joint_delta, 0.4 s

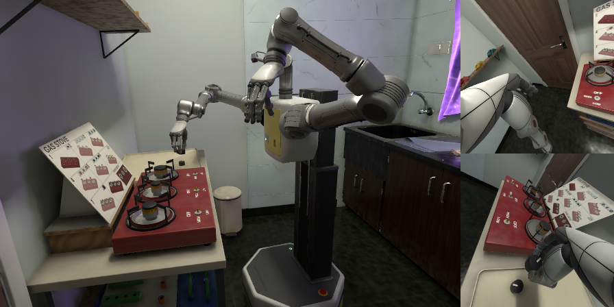R joints 82 78 -78 132 84 -45 21, 550 -169 151, -1 -1 -100, 56 83 -1, 29, tips 15 29 134, 25 75 135, 7 74 135, -11 47 60. L joints 110 120 -62 117 -88 111 -120, 343 480 407, 0 0 -100, -71 -70 0, 104, tips 9 10 133, 25 -112 135, 6 -113 135, -11 -113 131. Torso joints 656. Base. Camera 605 1256 535, -20 -94 -28, -97 23 -4

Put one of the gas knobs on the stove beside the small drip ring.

R537346509508322381829485t500511498i499494499m500495498r500500500 L500501500500501500500500 B500500500
